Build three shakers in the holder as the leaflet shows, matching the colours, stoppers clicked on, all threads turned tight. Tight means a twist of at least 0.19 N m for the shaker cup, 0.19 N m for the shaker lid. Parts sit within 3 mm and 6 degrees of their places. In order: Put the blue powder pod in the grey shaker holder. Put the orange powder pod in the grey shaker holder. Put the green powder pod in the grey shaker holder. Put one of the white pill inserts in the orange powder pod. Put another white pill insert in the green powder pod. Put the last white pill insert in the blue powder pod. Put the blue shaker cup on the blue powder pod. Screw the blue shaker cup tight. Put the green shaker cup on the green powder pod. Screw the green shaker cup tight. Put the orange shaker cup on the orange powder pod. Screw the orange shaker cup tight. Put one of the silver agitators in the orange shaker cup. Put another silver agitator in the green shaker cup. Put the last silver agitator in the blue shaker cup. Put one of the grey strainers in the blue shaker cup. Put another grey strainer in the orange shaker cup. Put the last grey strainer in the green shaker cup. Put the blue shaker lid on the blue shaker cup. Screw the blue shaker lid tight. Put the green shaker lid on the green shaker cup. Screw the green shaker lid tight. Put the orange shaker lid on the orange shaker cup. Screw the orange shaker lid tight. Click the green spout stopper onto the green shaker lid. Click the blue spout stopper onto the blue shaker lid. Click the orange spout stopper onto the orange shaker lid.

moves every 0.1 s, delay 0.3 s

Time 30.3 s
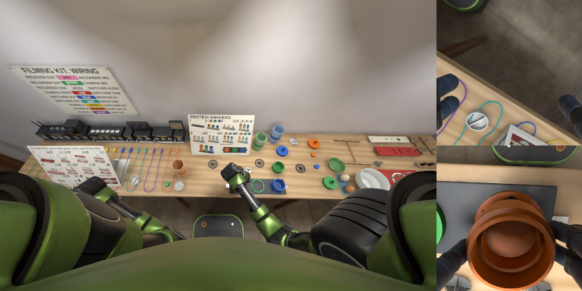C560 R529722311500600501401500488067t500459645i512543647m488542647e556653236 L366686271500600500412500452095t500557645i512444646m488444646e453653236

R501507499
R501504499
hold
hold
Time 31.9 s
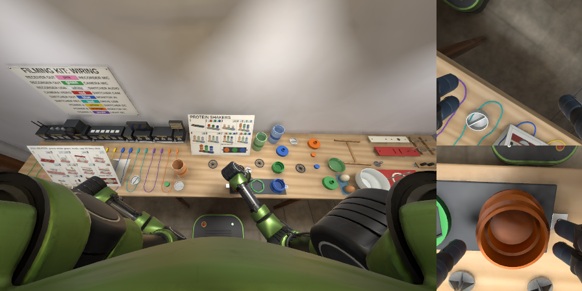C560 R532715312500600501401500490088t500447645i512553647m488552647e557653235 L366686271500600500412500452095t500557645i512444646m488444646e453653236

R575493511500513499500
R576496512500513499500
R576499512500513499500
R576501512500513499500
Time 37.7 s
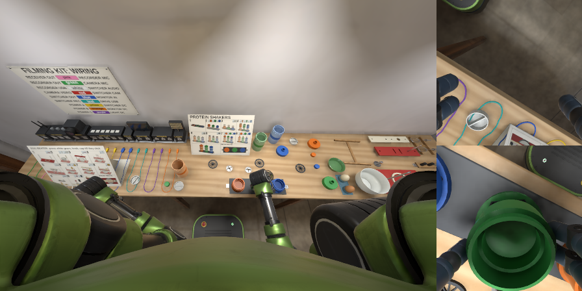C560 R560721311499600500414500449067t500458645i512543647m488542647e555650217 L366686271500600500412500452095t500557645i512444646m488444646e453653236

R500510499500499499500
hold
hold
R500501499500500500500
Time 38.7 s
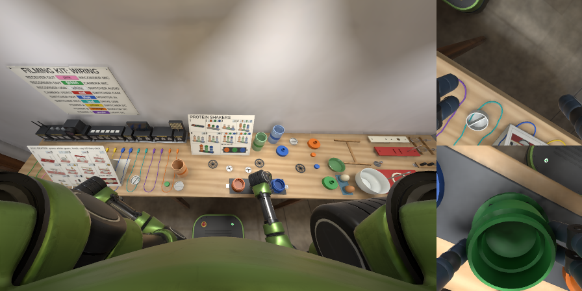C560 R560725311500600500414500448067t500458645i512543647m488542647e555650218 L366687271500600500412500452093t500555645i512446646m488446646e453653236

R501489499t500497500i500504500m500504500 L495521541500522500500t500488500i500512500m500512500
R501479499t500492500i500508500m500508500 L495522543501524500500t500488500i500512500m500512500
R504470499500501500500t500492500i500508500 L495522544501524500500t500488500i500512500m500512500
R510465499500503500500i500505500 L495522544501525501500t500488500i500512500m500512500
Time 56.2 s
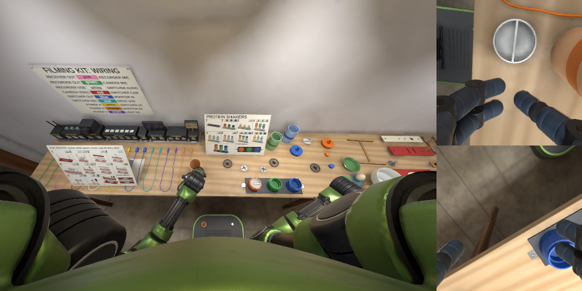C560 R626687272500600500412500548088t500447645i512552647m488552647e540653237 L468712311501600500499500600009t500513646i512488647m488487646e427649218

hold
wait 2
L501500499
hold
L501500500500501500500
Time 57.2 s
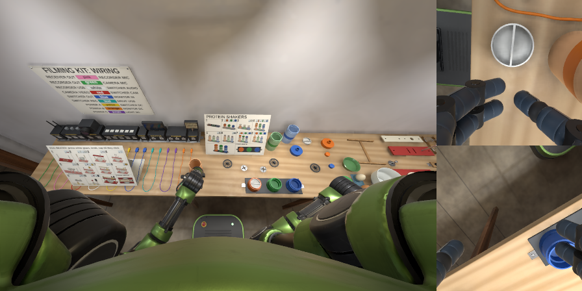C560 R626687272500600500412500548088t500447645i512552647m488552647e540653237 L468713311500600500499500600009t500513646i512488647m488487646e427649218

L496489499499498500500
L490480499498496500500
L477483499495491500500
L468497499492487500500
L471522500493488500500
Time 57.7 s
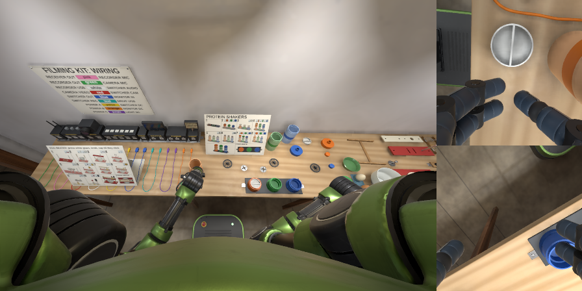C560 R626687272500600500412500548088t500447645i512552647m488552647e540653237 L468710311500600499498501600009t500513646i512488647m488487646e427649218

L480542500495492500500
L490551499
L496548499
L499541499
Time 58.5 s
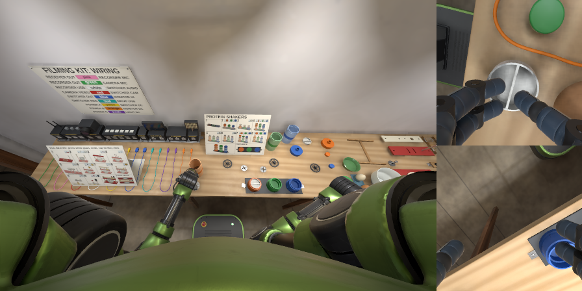C560 R626687272500600500412500548088t500447645i512552647m488552647e540653237 L458729311501600491485509599009t500513646i512488647m488487646e433650219

hold
hold
Lt500495500i500505500m500504501
Lt500494500i500506500m500504500
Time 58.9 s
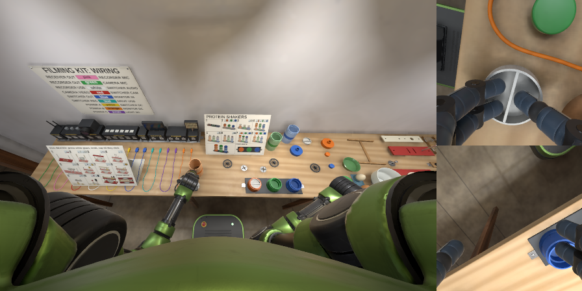C560 R626687272500600500412500548088t500447645i512552647m488552647e540653237 L458731311501600491485509599008t500513646i512488647m488487646e433650220

Li500506500m500505500
Li500503499m500502499
Lt500495497i500504498m500505498
Lt500490495i500507496m500508496
Lt500487493i500510495m500511495
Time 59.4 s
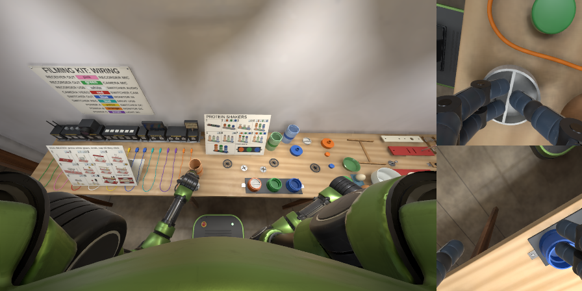C560 R626687272500600500412500548088t500447645i512552647m488552647e540653237 L458731311501600492485509599001t500509646i512492647m488490647e433650220

Lt500488494
Lm500510496
hold
hold
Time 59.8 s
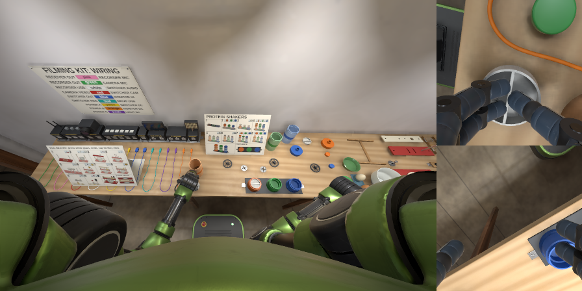C560 R626687272500600500412500548088t500447645i512552647m488552647e540653237 L458731311501600491485509599000t500507645i512493646m488491646e433650220

L499490500
L499478500
L499462499
L500451499
L500443499
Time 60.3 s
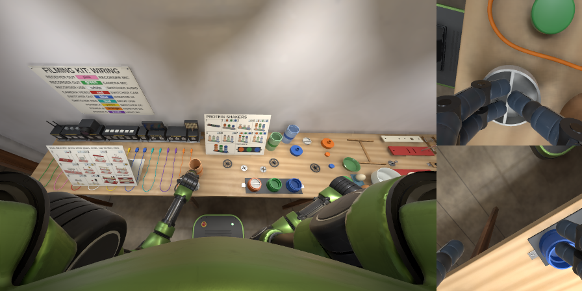C560 R626687272500600500412500548088t500447645i512552647m488552647e540653236 L458728311501600492485508599000t500507645i512493646m488491646e433650219

L500441499
L500447499
L500458499
L500473499
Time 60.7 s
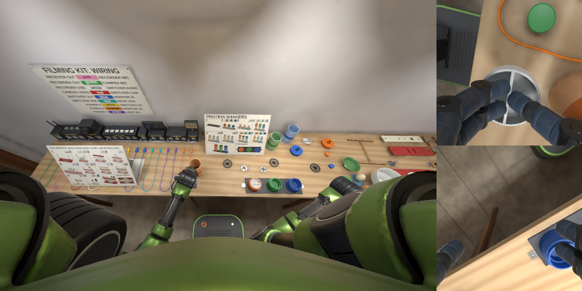C560 R626687272500600500412500548088t500447645i512552647m488552647e540653237 L458711311501600492485508599000t500507645i512493646m488491646e432649217

hold
L499494499
hold
hold
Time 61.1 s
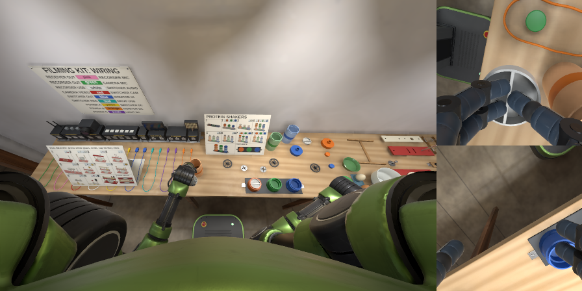C560 R626687272500600500412500548088t500447645i512552647m488552647e540653237 L458702311501600492485508599000t500507645i512493646m488491646e432649217

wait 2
B500496500
B500490500
B500481500
B499474500
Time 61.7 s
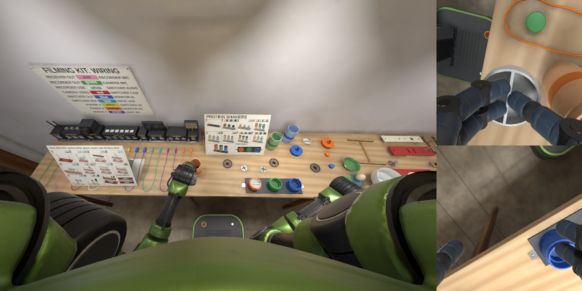C560 R626686272500600500412500548088t500447645i512552647m488552647e540653237 L458702311501600492485509599000t500507645i512493646m488491646e432649217

B499466500
B499460500
B499453500
B499448500
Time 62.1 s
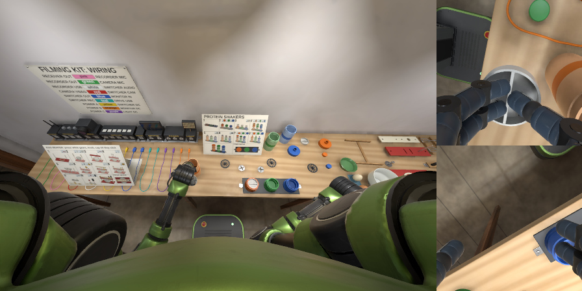C560 R627686271500600500412500548088t500447645i512552647m488552647e543653236 L459702311501600491485509599000t500507645i512493646m488491646e435649217

B499443501
B499440501
B498436500
B498433500
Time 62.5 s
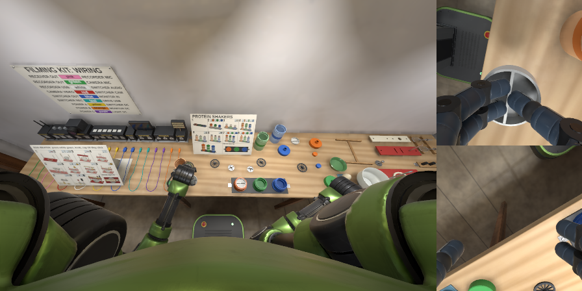C560 R626686272500600500412500548088t500447645i512552647m488552647e540653237 L459702311501600492485509599000t500507645i512493646m488491646e432649217

B498431500
B499431500
B499432500
B499433501
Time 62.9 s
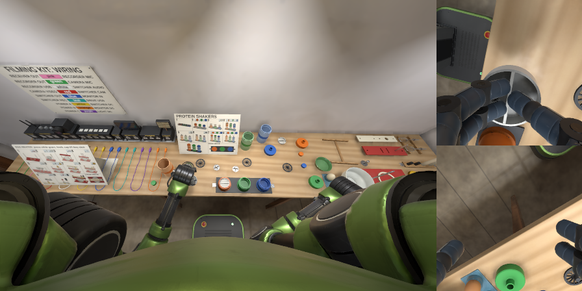C560 R626686271500600500412500548088t500447645i512552647m488552647e544653236 L458702311501600492485509599000t500507645i512493646m488491646e436649217

B498434501
B498437500
B498441500
B499446500
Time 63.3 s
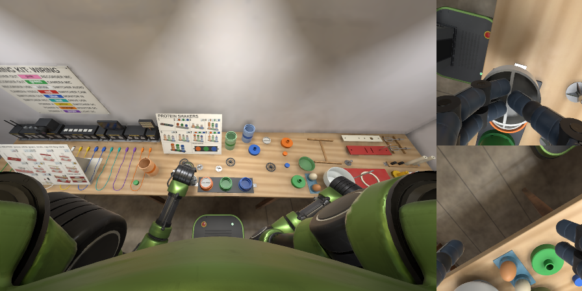C560 R626687271500600500412500548088t500447645i512552647m488552647e539653236 L458702311501600491485509599000t500507645i512493646m488491646e431649217

B499451500
L498500500 B499457500
B499463500
B500470500
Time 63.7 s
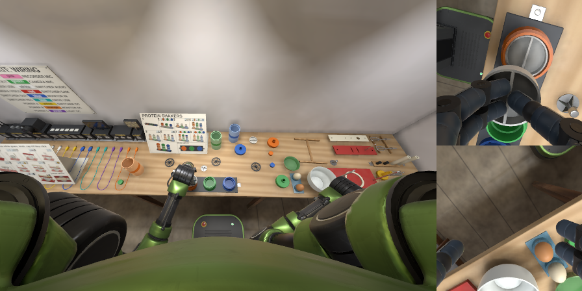C560 R626687272500600500412499548088t500447645i512552647m488552647e541653237 L458702311501600492485508599000t500507645i512493646m488491646e433649217

B500478500
B500486500
B500493500
hold
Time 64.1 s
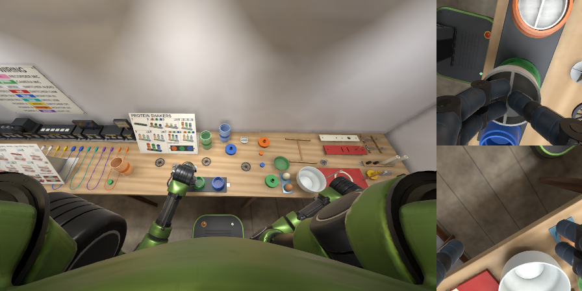C560 R625687272500600500412500548088t500447645i512552647m488552647e539653237 L458702311501600492485508599000t500507645i512493646m488491646e432649217

hold
hold
hold
hold
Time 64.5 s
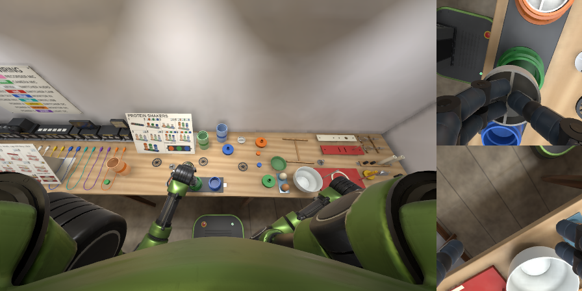C560 R626687272500600500412500548088t500447645i512552647m488552647e539653236 L458702311501600492485509599000t500507645i512493646m488491646e431649217

L503502502500503500500
L504507504500507500500
L505517507499512500500
L505526508499514501500
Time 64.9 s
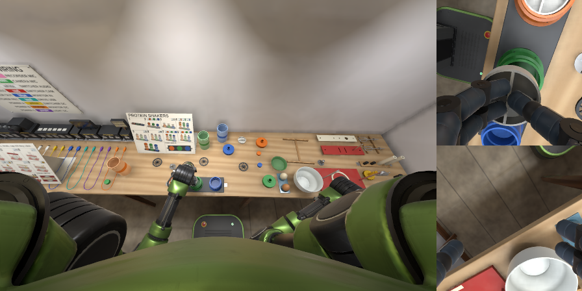C560 R626687272500600500412500548088t500447645i512552647m488552647e540653237 L458702311501600492485509599000t500507645i512493646m488491646e432649217

L504530507499511501500
L503529504500507500500
L502521502
hold
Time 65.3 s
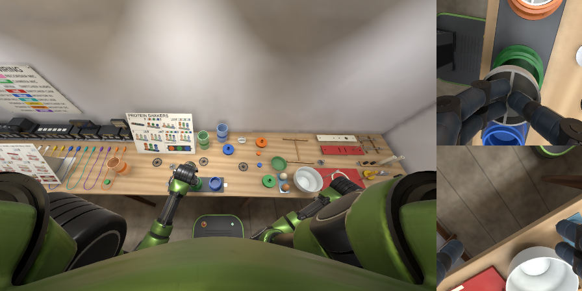C560 R626686272500600500412500548088t500447645i512552647m488552647e540653237 L460708313499600490498510600000t500507645i512493646m488491646e433650220

hold
Lt500489495i500511495
L499500499
hold
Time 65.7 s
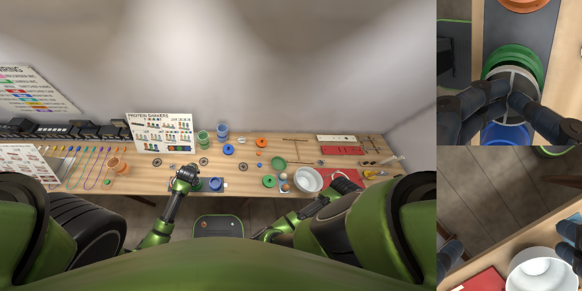C560 R626687272500600500412500548088t500447645i512552647m488552647e540653237 L461714314499600490501510600000t500507645i512493646m488491646e433650220

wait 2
L499501499500497500500
L499502499500494500500
L499504499500494500500
L499506499
L499510499
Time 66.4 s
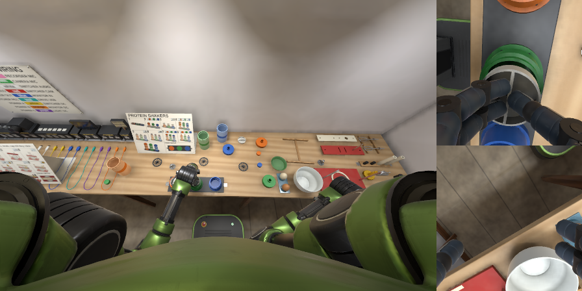C560 R626687272500600500412500548088t500447645i512552647m488552647e540653237 L460714314499600491500509600000t500507645i512493646m488491646e433650220

L500513499
L500515499
L500515499
L499511499
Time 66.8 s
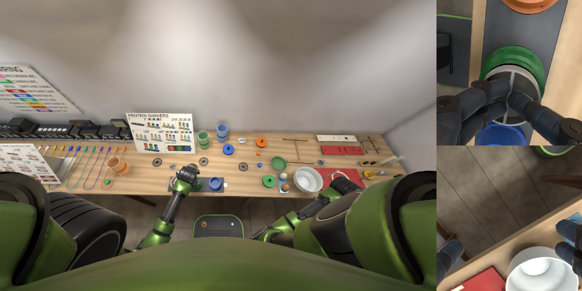C560 R626687272500600500412500548088t500447645i512552647m488552647e540653237 L460717314500600491495509599000t500507645i512493646m488491646e433651220

hold
hold
hold
hold
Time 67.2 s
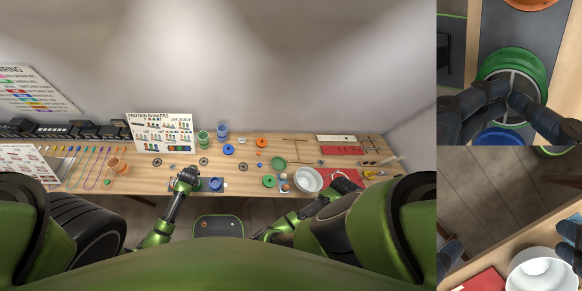C560 R626687272500600500412500548088t500447645i512552647m488552647e540653236 L460721314500600490496510599000t500507645i512493646m488491646e433651221

L500500500t500492496i500508496m500507497
Lt500497499i500503499m500502499
Lt500501500i500499500m500499500
Lt500502500i500498500m500498500
Lt500503500i500498500m500498500
Lt500502500i500498500
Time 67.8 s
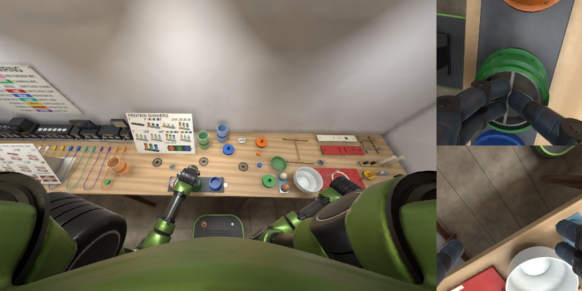C560 R626687272500600500412500548088t500447645i512552647m488552647e540653237 L460721314500600491495509599000t500508645i512492647m488490646e433651221

L500498499
L500489499m500501500
L500479500t500502500m500501500
L504469506
L509464513i500499500m500499500
L518460525501500500500m500499500
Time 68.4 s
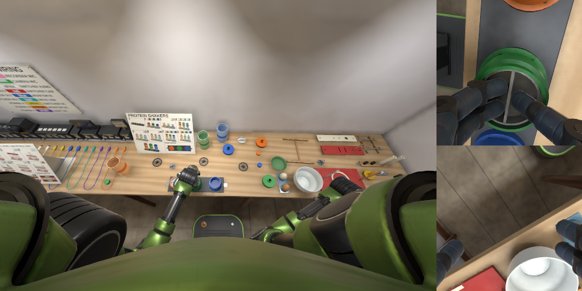C560 R626687272500600500412500548088t500447645i512552647m488552647e540653236 L460719314500600491495509599004t500510645i512489647m488489646e433651221

L526458536t500502501i500498500m500498500
L532459546501500500500
L535460551501500500500i500499500
L536462552502500500500
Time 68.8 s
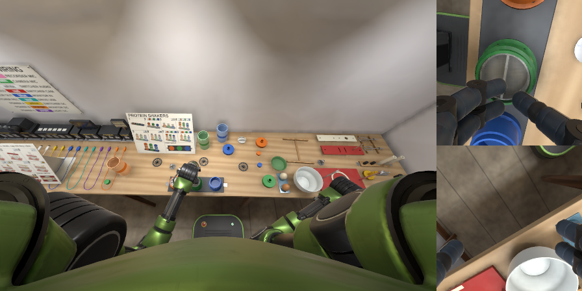C560 R626686272500600500412500548088t500447645i512552647m488552647e540653237 L465707320500600491495509600006t500512645i512488647m488488646e435652227

L537463553
L537464553
L538465553502500500500
L538465554
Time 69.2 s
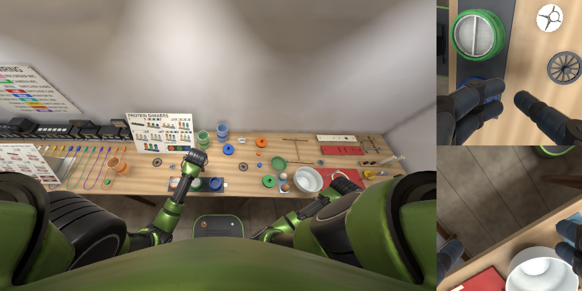C560 R626687271500600500412500548088t500447645i512552647m488552647e540653236 L476695336499600493495507600009t500513646i512488647m488487646e442654245

L538466554502500500500
L538466554502500499500
L538466554503500499500
L538466554
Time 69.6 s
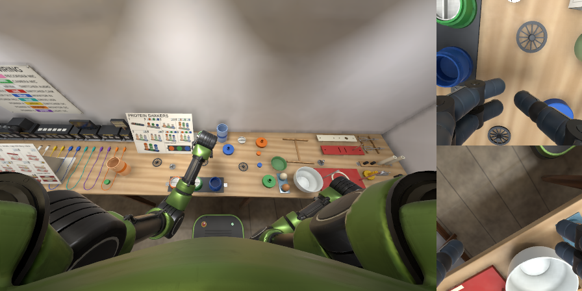C560 R626687271500600500412500548088t500447645i512552647m488552647e539653236 L486686351499600494495506600009t500513646i512488647m488487646e451651264

L537466554
L537466554502500500500
L537466554503500500500
L538466554
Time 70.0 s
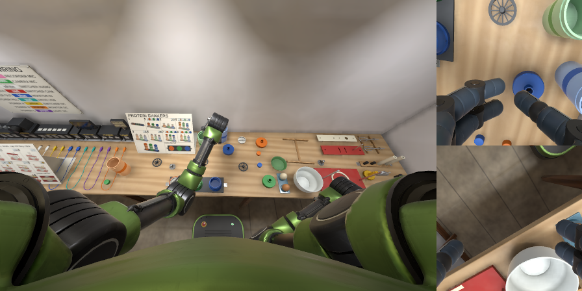C560 R626687271500600500412500548088t500447645i512552647m488552647e539653236 L498676368500600496495504600009t500513646i512488647m488487646e461643282

L537467552
L532471545502500499500
L525476536
L515484523502500499500
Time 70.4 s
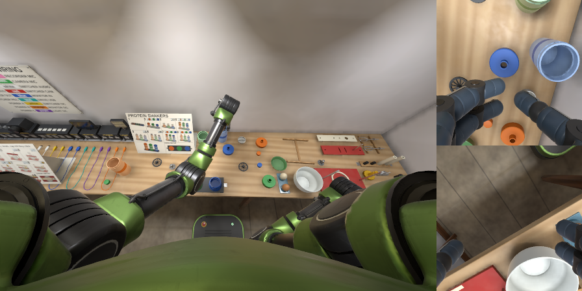C560 R626687271500600500412500548088t500447645i512552647m488552647e539653236 L510666385499600498495502600009t500513646i512488647m488487646e471630298

hold
hold
L500498500501500500500
L499499499
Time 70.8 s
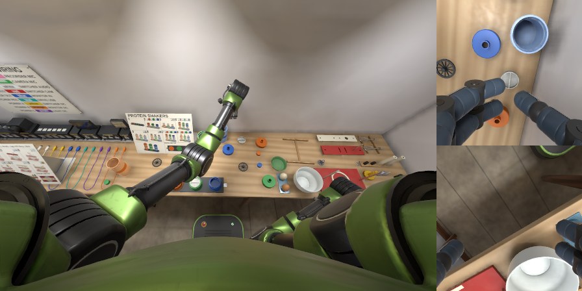C560 R626687271500600500412500548088t500447645i512552647m488552647e539653236 L517659396500600499495501600009t500513646i512488647m488487646e476619306

hold
B500499500
B500492500
B501479500
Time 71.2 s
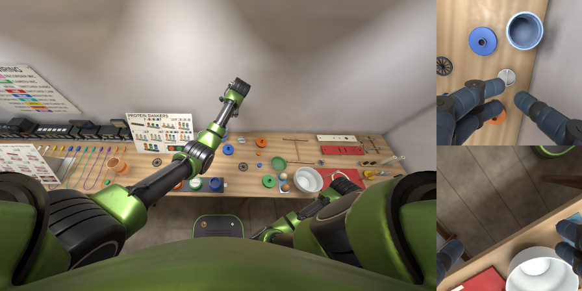C560 R626687271500600500412500548088t500447645i512552647m488552647e539653236 L518659397500600500495500600009t500513646i512488647m488487646e477619306

B501465500
B501456500
B501454500
B501460500
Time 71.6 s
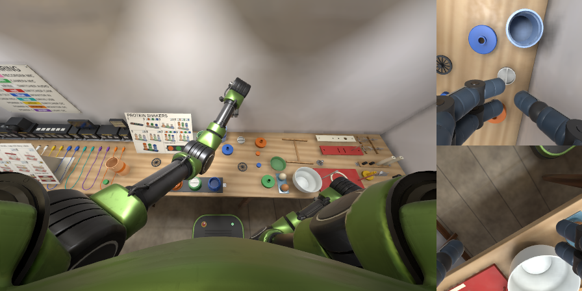C560 R627686271501600500412500548088t500447645i512552647m488552647e545653236 L519659397500600500495500600009t500513646i512488647m488487646e482619306

B501471500
B500486500
hold
hold
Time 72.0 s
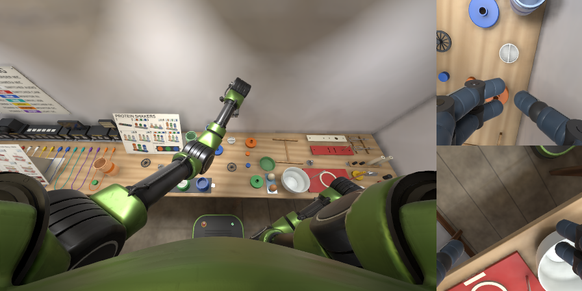C560 R624688271499600500412499548088t500447645i512552647m488552647e537653236 L517659397499600500495500600009t500513646i512488647m488487646e474619306

hold
hold
hold
hold
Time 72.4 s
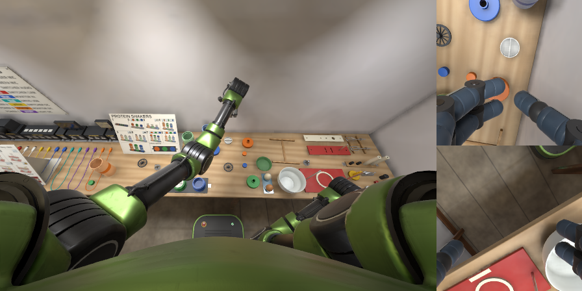C560 R626686271500600500412500548088t500447645i512552647m488552647e540653236 L517659397500600500495500600009t500513646i512488647m488487646e477620306

hold
hold
hold
hold
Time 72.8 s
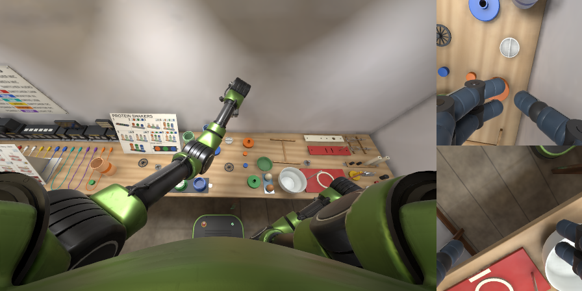C560 R625687271499600500412499548088t500447645i512552647m488552647e538653236 L518659397499600500495500600009t500513646i512488647m488487646e475619306

hold
hold
hold
R499502499 L499502499
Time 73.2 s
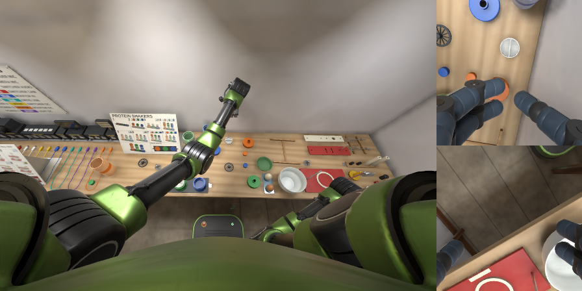C560 R626686271500600500412500548088t500447645i512552647m488552647e540653236 L518659397500600500495500600009t500513646i512488647m488487646e477619306

R498506499e500507500 L498506499e500506501
R497512499e500514500 L497513498e500513501
R498519499e501522500 L498519498e500521501
R499525499e501526500 L499525499e500525501
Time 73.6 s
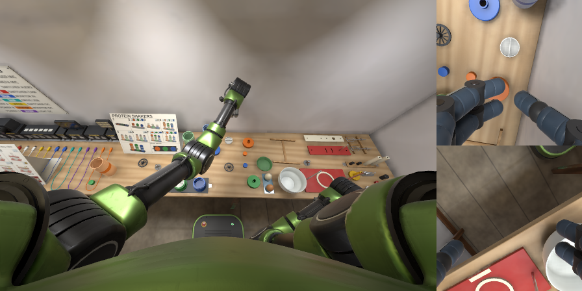C560 R626687271500600500412500548088t500447645i512552647m488552647e539653236 L518659397500600500495500600009t500513646i512488647m488487646e476619306

R500532499e500528500 L499531499e500528500
R500534499e500529500 L499534499e500529500
R499533499e500529500 L499533499e500529500
R499530499e500529500 L498530499e500529501
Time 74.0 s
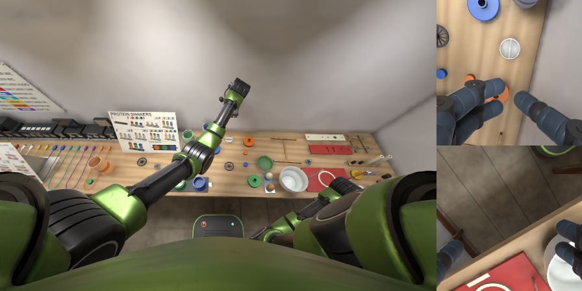C560 R626687271500600500412500548088t500447645i512552647m488552647e539654236 L518659397500600500495500600009t500513646i512488647m488487646e477620306

R498529498e500529500 L498528499e500528501
R499527499e501529500 L499527499e500528501
R499528499e501529500 L499528499e500528501
R499528499e501529500 L499529499e500528501
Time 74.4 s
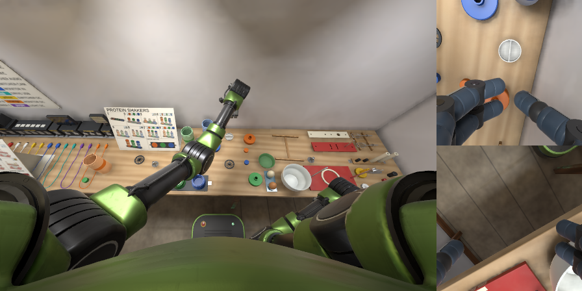C560 R626688271500600500412500548088t500447645i512552647m488552647e539654236 L518661397500600500495500600009t500513646i512488647m488487646e476621306

R499528499e501529500 L499528499e500528501
R499528499e501529500 L499528498e500528501
R499527499e501529500 L499526498e500528501
R499527499e501529500 L499527498e500528501
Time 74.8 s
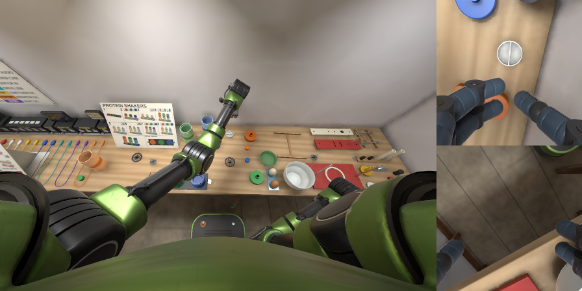C560 R626688271500600500412500548088t500447645i512552647m488552647e539654236 L518661397500600500495500600009t500513646i512488647m488487646e477621306

R499527499e501529500 L499527499e500528501
R499528499e501529500 L499529499e500528501
R499528499e501529500 L499528499e500528501
R499528499e501529500 L499527499e500528501
